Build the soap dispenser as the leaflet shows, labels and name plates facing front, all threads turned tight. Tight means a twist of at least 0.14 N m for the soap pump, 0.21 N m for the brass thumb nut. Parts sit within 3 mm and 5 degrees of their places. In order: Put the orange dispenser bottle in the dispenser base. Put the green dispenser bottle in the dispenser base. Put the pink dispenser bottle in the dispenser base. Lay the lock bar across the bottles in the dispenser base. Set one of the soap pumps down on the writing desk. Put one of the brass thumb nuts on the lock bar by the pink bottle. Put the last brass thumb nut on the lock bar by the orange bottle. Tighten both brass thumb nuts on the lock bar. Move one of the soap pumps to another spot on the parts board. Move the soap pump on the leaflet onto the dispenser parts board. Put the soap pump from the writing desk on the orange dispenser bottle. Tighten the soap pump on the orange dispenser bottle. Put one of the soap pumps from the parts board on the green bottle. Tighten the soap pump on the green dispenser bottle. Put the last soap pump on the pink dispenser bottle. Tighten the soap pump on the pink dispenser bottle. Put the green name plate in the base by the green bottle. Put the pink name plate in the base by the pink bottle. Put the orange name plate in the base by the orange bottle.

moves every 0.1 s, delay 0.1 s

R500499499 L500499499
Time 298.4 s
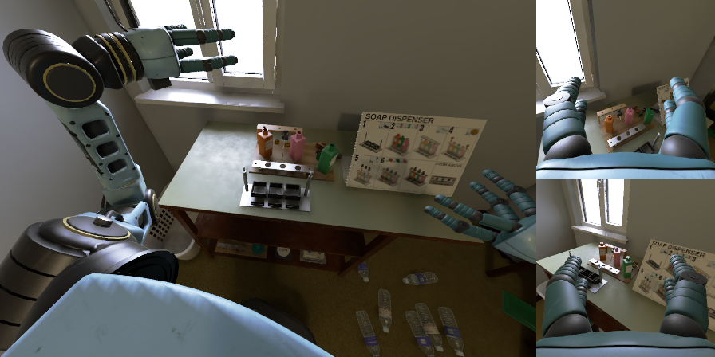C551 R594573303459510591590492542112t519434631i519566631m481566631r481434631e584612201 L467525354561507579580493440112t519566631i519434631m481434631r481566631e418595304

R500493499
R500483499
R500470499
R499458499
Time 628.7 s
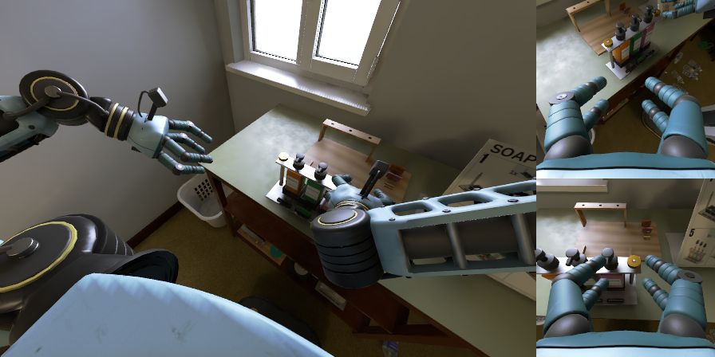C551 R549579308548553570583500444050t518467631i519533631m481533631r481467631e591517258 L461569326575564517523499403049t518533631i519468631m481467631r481533631e380544252

R555475508501501499500
R562487511
R565494511502501499500e535514452
R562500512502501498500
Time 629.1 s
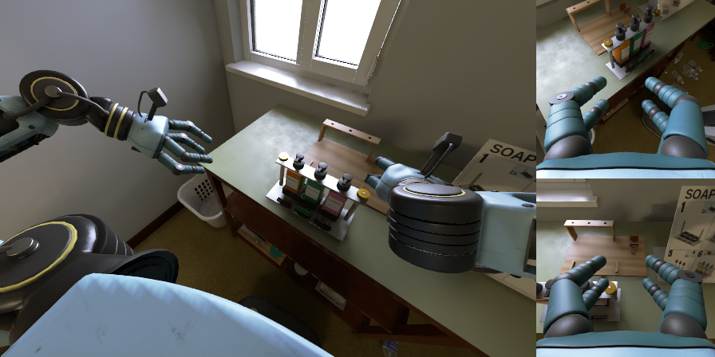C551 R568569311549552570582500443050t518467631i519533631m481533631r481467631e607517240 L461569326575564517523499403049t518533631i519468631m481467631r481533631e380544252

R556504515502501498500
R547514525
R539524534501501499500
R529536539501501499500
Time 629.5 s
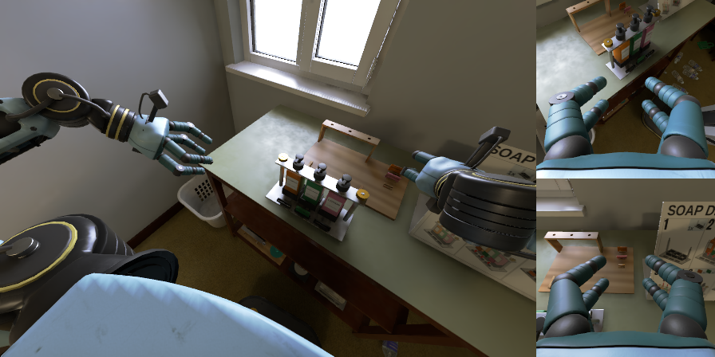C551 R588571317550550571582500442050t518467631i519533631m481533631r481467631e615524229 L461569326575564517523499403049t518533631i519468631m481467631r481533631e380544252

R522544539e496517529
R518549538502500499500e493519533
R517549537
R517550537
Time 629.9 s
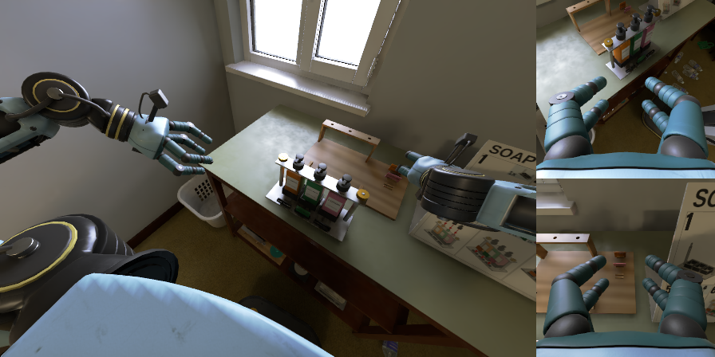C551 R598585332551549570581499441050t518467631i519533631m481533631r481467631e614530237 L461569326575564517523499403049t518533631i519468631m481467631r481533631e380543251

R517549537
R515547535501500500500
R513543531
R510535525
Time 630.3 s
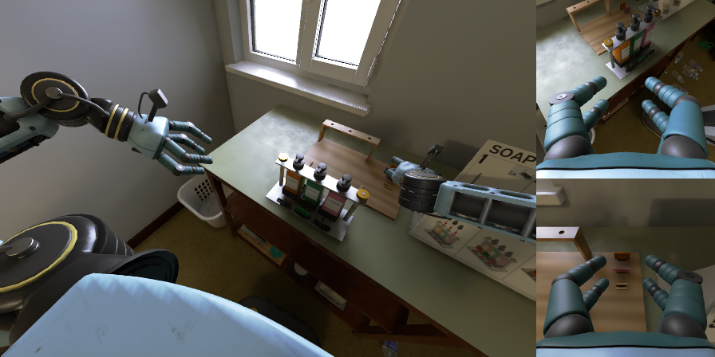C551 R604602345552548570581499441050t518467631i519533631m481533631r481467631e610539249 L461569326575564517523499403049t518533631i519468631m481467631r481533631e380543251

R507525518
R504514510
hold
R499502500
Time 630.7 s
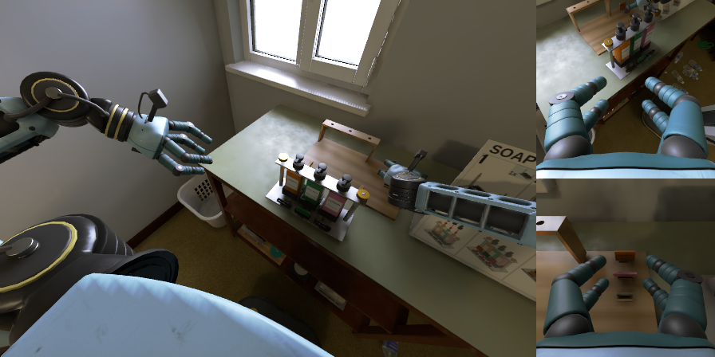C551 R607612353552548570580499441050t518467631i519533631m481533631r481467631e607546255 L461569326575564517523499403049t518533631i519468631m481467631r481533631e380543251

hold
hold
hold
hold
R504504504501500500500t500496500i500504500m500504500r500496500e496502505
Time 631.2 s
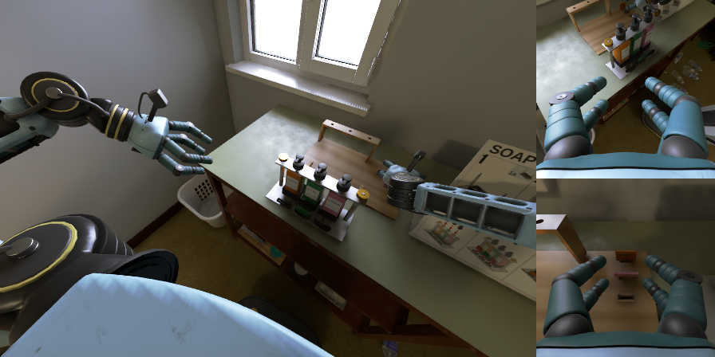C551 R607613353552548571581500441050t518467631i519533631m481533631r481467631e607547255 L461569326575564517523499403049t518533631i519468631m481467631r481533631e380544251

R507509508
R510513511i500503500m500504500
R510513510
R508510508
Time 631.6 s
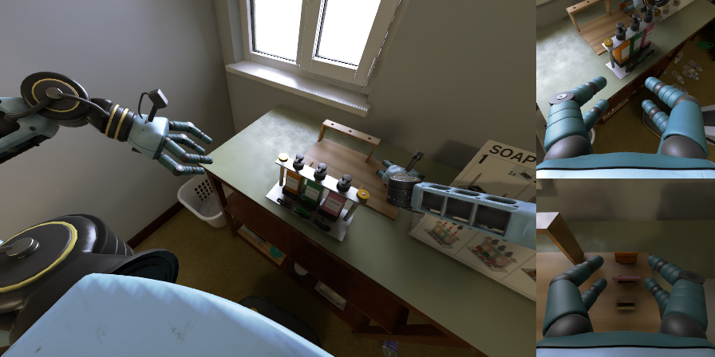C551 R610617357552548571581500441057t518464631i519537631m481536631r481464631e605549257 L461569326575564517523499403049t518533631i519468631m481467631r481533631e380544251

R506507506
R503504503
hold
hold
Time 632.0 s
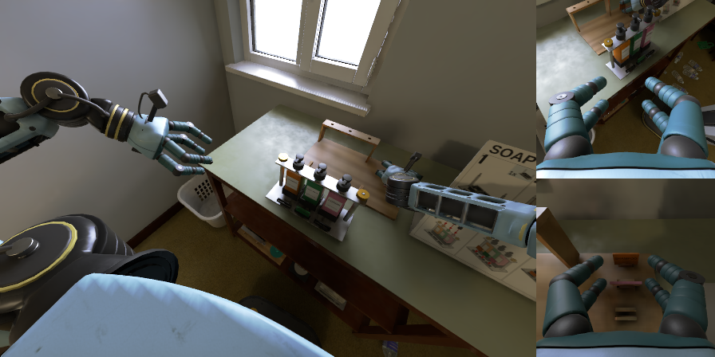C551 R611619359552548571581500441057t518463631i519537631m481537631r481464631e603552258 L461569326575564517523499403049t518533631i519468631m481467631r481533631e380544251

hold
Rt500505500i500495500m500495500r500505500
hold
Rt500505500i500495500m500495500r500505500
Rt500504500i500495500m500495500r500505500
Rt500503499i500495499m500495499r500505499
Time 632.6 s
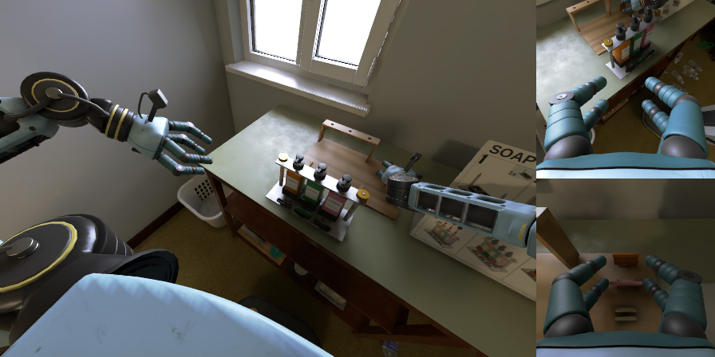C551 R611619359552547571581500441048t518468631i519533631m481533631r481468631e603552259 L461569326575564517523499403049t518533631i519468631m481467631r481533631e380544251

Rt500502500i500497500m500497500r500503500
Rt500503499i500496499m500495499r500505499
Rt500506499i500492498m500490498r500510498
Rt500500501i500501500m500499500r500501500
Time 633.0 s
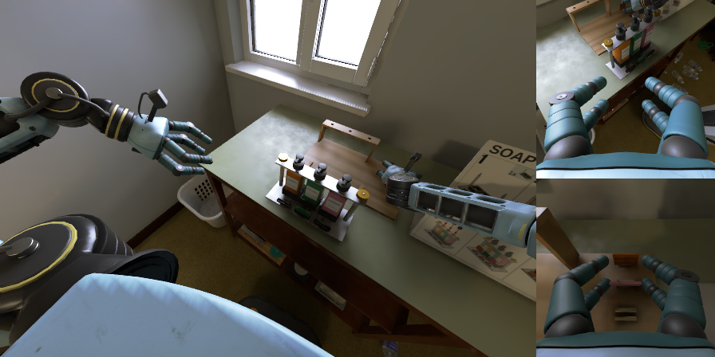C551 R611619359552547571581500441041t518471631i519528631m481530631r481470631e603552258 L461569326575564517523499403049t518533631i519468631m481467631r481533631e380544251

Rt500498501
hold
Ri500502501m500498500
Rr500502500
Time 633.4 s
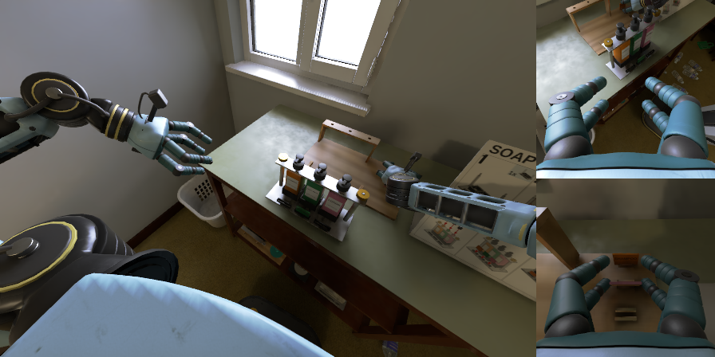C551 R611619359552547571581500441041t518471631i519529631m481530631r481470631e603552259 L461569326575564517523499403049t518533631i519468631m481467631r481533631e380544251

hold
R499494498m500497500
R497483495
R495471487r500503500
R493461477499500500500m500497500
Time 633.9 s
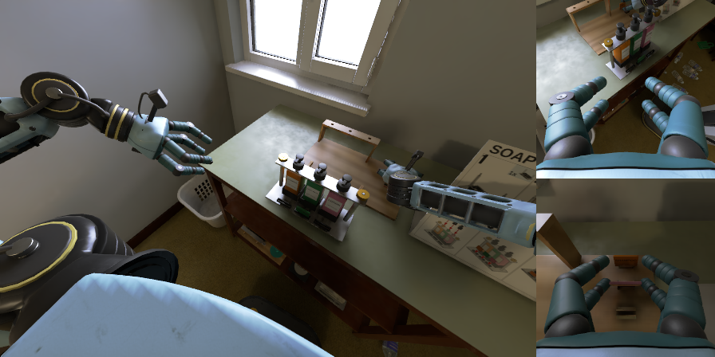C551 R611616358552547571581500441041t518471631i519529631m481530631r481470631e604550258 L461569326575564517523499403049t518533631i519468631m481467631r481533631e380544251

R492455467498500501500e517466474
R492451461498500502500
R491450458497500502500r500504499
R491450457497500502500
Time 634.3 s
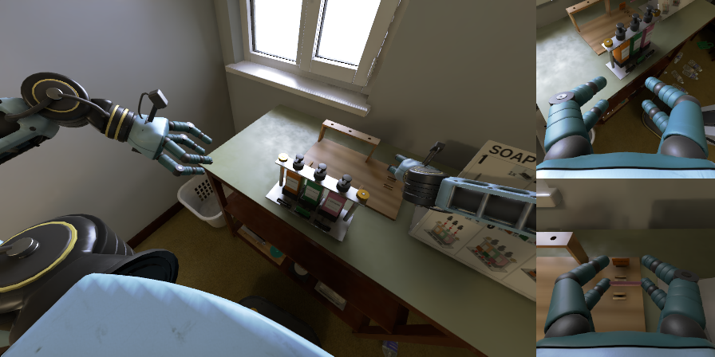C551 R608600347551549571581500441041t518471631i519529631m481530632r481470632e610539249 L461569326575564517523499403049t518533631i519468631m481467631r481533631e380544251

R491450457497500502500m500496499
R491450457497500502500e510476458
R489452455497500502500e507479458
R485455453497500502500r500504499e505483458
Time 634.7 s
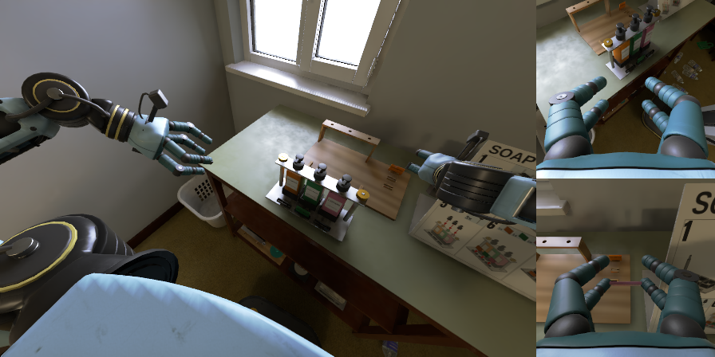C551 R605582331549553569581500442041t518471631i519529631m481529631r481470631e616530234 L461570326575564517523499403049t518533631i519468631m481467631r481533631e380544251

R478465450496500502500e504489463
R470477449495500503500m500496499e502492470
R461489456494500503500e498490487
R453496471494500504500e491484510
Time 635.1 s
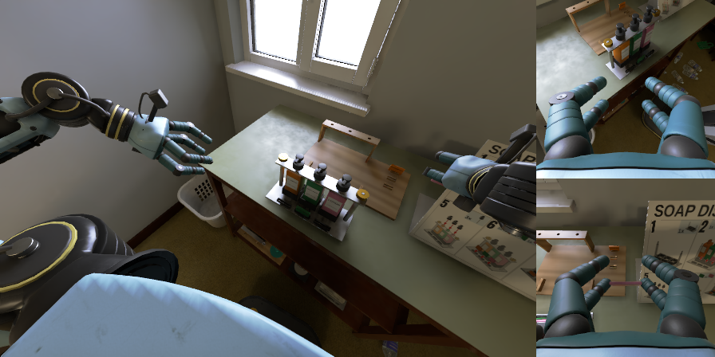C551 R596571314547557567582501442041t518471631i519529631m481530631r481471631e618525220 L461569326575564517523499403049t518533631i519468631m481467631r481533631e380544252

R445502484494500504500m500495499r500505499e484477530
R438508492494499504500e477475545
R437518494495499504500e472480552
R442530495496499503500e470489556
